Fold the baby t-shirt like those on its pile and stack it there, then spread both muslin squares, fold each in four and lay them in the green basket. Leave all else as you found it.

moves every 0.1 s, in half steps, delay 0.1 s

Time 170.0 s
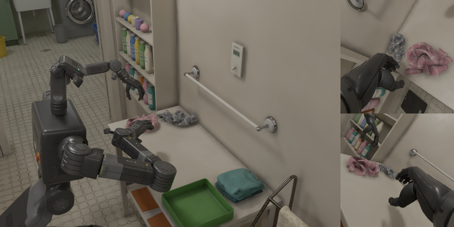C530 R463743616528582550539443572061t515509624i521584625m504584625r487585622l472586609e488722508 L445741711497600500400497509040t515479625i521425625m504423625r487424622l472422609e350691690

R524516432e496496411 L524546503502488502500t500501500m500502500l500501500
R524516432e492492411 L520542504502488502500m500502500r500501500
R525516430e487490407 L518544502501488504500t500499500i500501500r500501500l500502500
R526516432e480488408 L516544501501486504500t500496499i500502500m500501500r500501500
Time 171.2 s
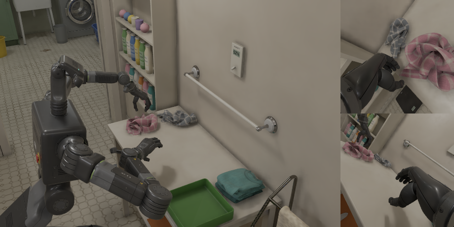C530 R472749592528582550540443572061t515509624i521584625m504584625r487585622l472586609e483719478 L452759713493600499400493493038t515479624i521427625m504426625r487426622l472424609e358694691

L511514498497494532500
L508512500497494532500
L507512497497494532500
L507510497498494530500
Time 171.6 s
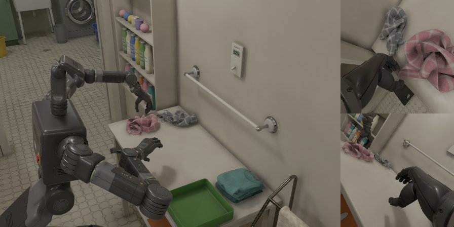C530 R473750592528582550540443572061t515509624i521584625m504584625r487585622l472586609e483719478 L453762713470595496405470489038t515479624i521427625m504426625r487426622l472424609e373693690

L503508496500496520500
L501506496
L498504498
R498498498 L498504498
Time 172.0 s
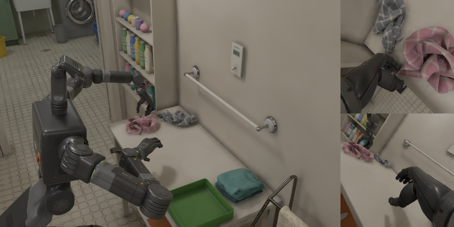C530 R473750592528582550540443572061t515509624i521584625m504584625r487585622l472586609e483719478 L453764712459591494410459487038t515479624i521427625m504426625r487426622l472424609e379694689

L500502498
hold
hold
Lt500497500i500502500m500502500r500503500l500503500
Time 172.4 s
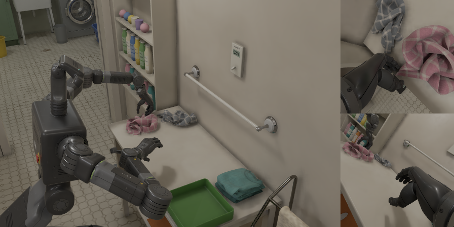C530 R473750592528582550540443572061t515509624i521584625m504584625r487585622l472586609e483719478 L453765712459591495410459487038t515479624i521427625m504426625r487426622l472424609e379694689

Lt500495500i500504500m500504500r500505500l500505500
Li500504500m500504500r500505500l500505500
Lt500496500i500504500m500504500r500505500l500505500
Lt500496500i500504500m500504500r500505500l500505500
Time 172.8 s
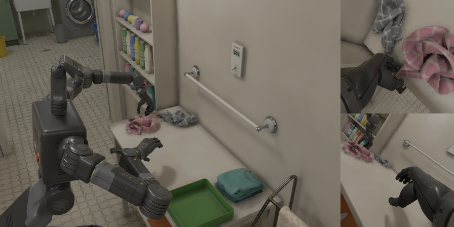C530 R473750592528582550540443572061t515509624i521584625m504584625r487585622l472586609e483719478 L453765712459591495410459487029t515475624i521431625m504430625r487431622l472429609e379694689

Lt500496500i500504500m500504500r500505500l501505500
Lt500496500i500504500m500504500r500505500l501506500
Lt500496500i500505500m500504500r500505500l500505500
Lt500496500i500505500m500504500r500505500l500505500
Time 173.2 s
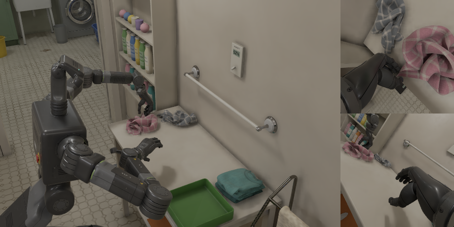C530 R473750592528582550540443572061t515509624i521584625m504584625r487585622l472586609e483719478 L453765712459591495410459487019t515470624i521436625m504435625r487437622l473436609e379694689

Lt500496500i500505500m500504500r500506500l500505500
Lt500495500i500505500m500504500r500506500l500505500
Lt500495500i500505500m500504500r500506500l500505500
Lt500495500i500505500m500504500r500506500l500505500
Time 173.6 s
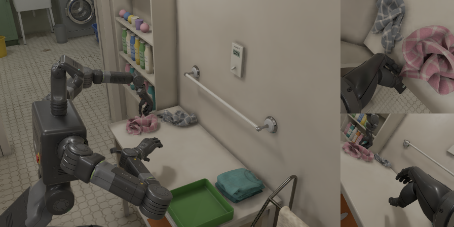C530 R473750592528582550540443572061t515509624i521584625m504584625r487585622l472586609e483719478 L453765712459591495410459487008t515465625i521442625m504440625r487445622l472443609e379694689

Lt500495500i500505500m500504500r500506500l500506500
Lt500495500i500505500m500505500r500506500l500506500
Lt499495500i500506499m500505500
Lt500494499i500506498m500505500
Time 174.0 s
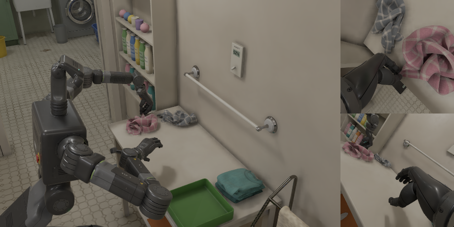C530 R473750592528582550540443572061t515509624i521584625m504584625r487585622l472586609e483719478 L453765712459591495410459487000t515460625i521447626m504446625r487452622l472450610e379694689

Lt500493499i500506498m500505500
Lt500497499i500502499m500505500
Lt501491497i499505498m500502499
Lt502479492i498512496m500505497
Lt504468485i498518492m501507495
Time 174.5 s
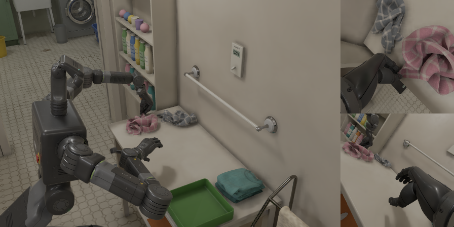C530 R473750592528582550540443572061t515509624i521584625m504584625r487585622l472586609e483719478 L453765712459591495410459487000t515459625i521448626m504450626r487453622l472451609e379694689

Lt505467483i498520491m501508495
L498498498t505468484
hold
L498498498
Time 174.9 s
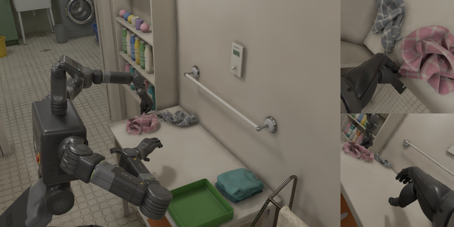C530 R473750592528582550540443572061t515509624i521584625m504584625r487585622l472586609e483719478 L453765712459591495410459487000t514455624i522449626m505451625r487453622l472451609e379694689

L498498498
hold
L498498498
hold
L498498498
hold
L500498498
L500498498
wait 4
L497482495
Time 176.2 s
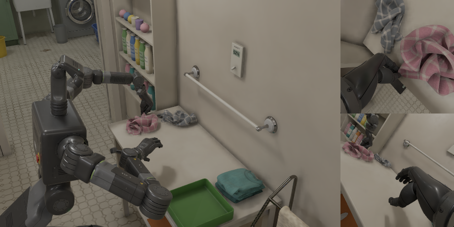C530 R473750592528582550540443572061t515509624i521584625m504584625r487585622l472586609e483719478 L453766712459591495410459487000t514454624i522449626m505451625r487453622l472451609e379694689

L498464491
L496450489
L497446485500500498500
L495440483500500488500
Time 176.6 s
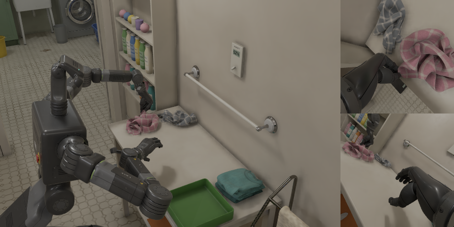C530 R473749592528582550540443572061t515509624i521584625m504584625r487585622l472586609e483719478 L453759711460591495410459487000t514454624i522449626m505451625r487453622l472451609e376691690

L494434478503500478500
L493424474504500472500e438478505
L494424472503500474500
L496450479501500484500
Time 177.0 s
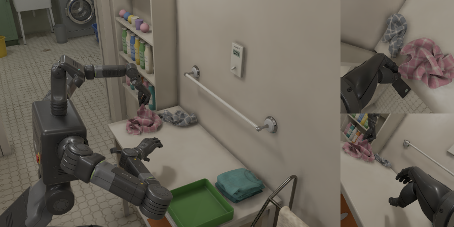C530 R473749592528582550540443572061t515509624i521584625m504584625r487585622l472586609e483719478 L452747707472596496405472487000t514454624i522449626m505451625r487453622l472451609e367689690

L498482491
hold
L500498498500500500500t505471485
hold
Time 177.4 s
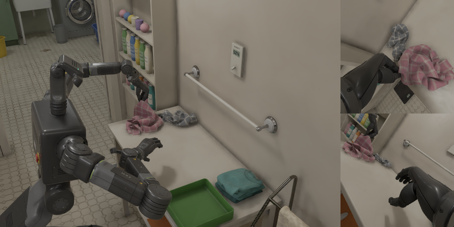C530 R473750592528582550540443572061t515509624i521584625m504584625r487585622l472586609e483719478 L452741705479598497403478487000t514454624i522449626m505451625r487453622l472451609e363687690

hold
hold
hold
hold
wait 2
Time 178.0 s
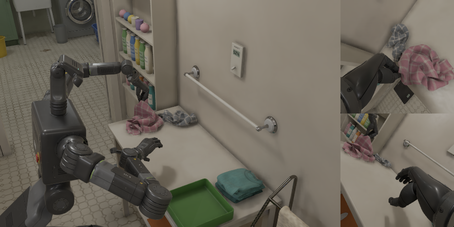C530 R473750592528582550540443572061t515509624i521584625m504584625r487585622l472586609e483719478 L452742705479598497403479487000t514454624i522449626m505451625r487453622l472451609e362687690

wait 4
L498464489501500494500
L498432481502500488500
L497416475503500486500
L497418473501500486500
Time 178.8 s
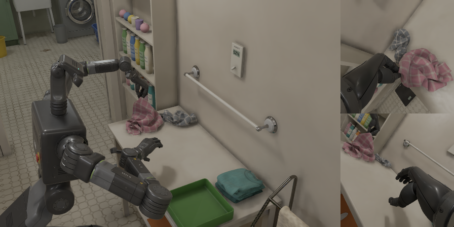C530 R473749592528582550540443572061t515509624i521584625m504585625r487585622l472586609e483719478 L452733703484599498402484486000t514454624i522449626m505451625r487453622l472451609e360686690

L499418473501500486500
L499420473501500486500
L501420474503500486500
Re502500500 L502422472503500486500e493480496
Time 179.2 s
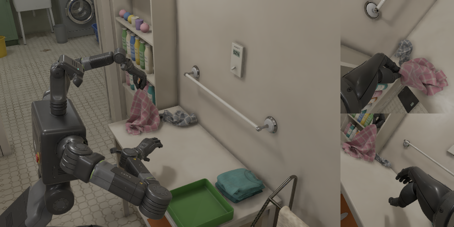C530 R473750592528582550540443572061t515509624i521584625m504584625r487585622l472586609e483719478 L453717698494600499401494486000t514454624i522449626m504451625r487453622l472451609e356684690

L502422470502500488500
L502424470500500488500
L503424468501500486500
L503426468501500486500
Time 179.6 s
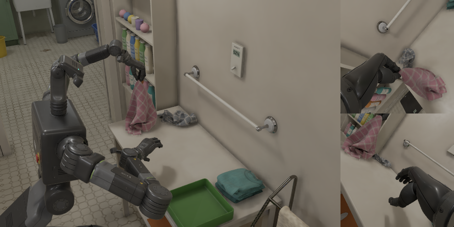C530 R473750592528582550540443572061t515509624i521584625m504584625r487585622l472586609e483719478 L454701692503600501401503486000t514454624i522449626m504451625r487453622l472451609e355681689

L505426468503500486500
L507426467503500486500
L507428467503500486500e505476495
L507428467501500486500
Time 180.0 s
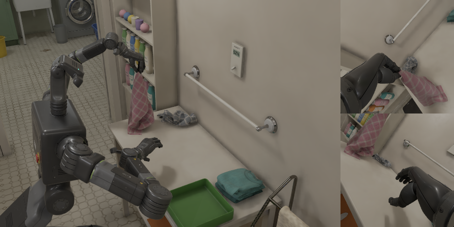C530 R473750592528582550540443572061t515509624i521584625m504584625r487585622l472586609e483719478 L455686686513599502402514486000t514454624i522449626m504451625r487453622l472451609e355678689

L505430464501500486500
L508428463501500486500
L508430461503500486500
L510430461503500486500
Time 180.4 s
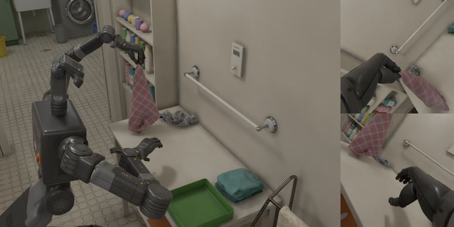C530 R473749592528582550540443572061t515509624i521584625m504584625r487585622l472586609e483719478 L457672679523597503404523486000t514454624i522449626m504451625r487453622l472451609e357673688

L510432459501500486500
L510432459501500486500e514470491
L510434459503500486500e515466489
L511434457503500486500e517470489
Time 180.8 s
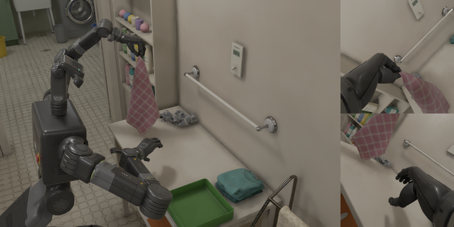C530 R473749592528582550540443572061t515509624i521584625m504585625r487585622l472586609e483719478 L460658671533594505406533487000t514454624i522449626m504450625r487453622l472451609e361667686

L513436456501500486500e519470488
L513436456501500486500
L513438456503500486500
L511440457503500486500
